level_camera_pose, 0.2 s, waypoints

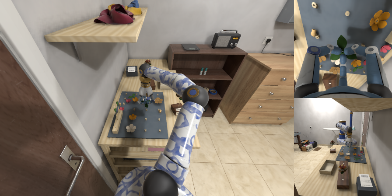R -9 565 613, 0 100 -1, -94 0 35, 9, tips 0 -13 132, 10 6 131, -11 7 132. Base. Camera 1504, 0 65 76, 100 0 0
R498641403500600499406500535009t500500500i500500500m500500500 B500500500

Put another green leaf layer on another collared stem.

R480629403501600499400501504000t500502499i498499499m503498498
